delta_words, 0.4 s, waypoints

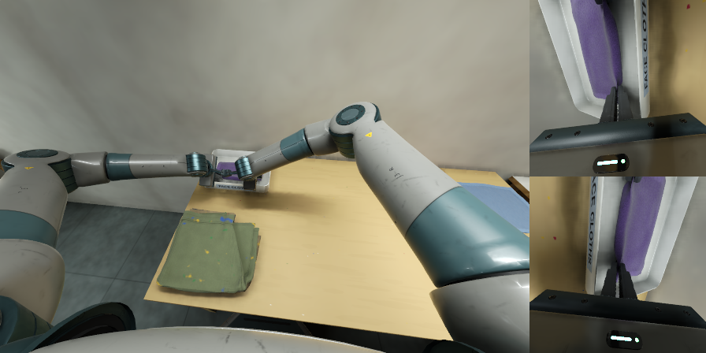R -48 640 558, 5 83 55, 8 -56 83, 7. L -222 641 578, 6 83 56, -8 56 -82, 4. Base. Head 5 48. Camera 1471, 0 75 67, 100 0 0

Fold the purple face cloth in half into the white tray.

R right 0 tipaway 0 open 12 L left 1 tipaway 0 open 15 B500500500
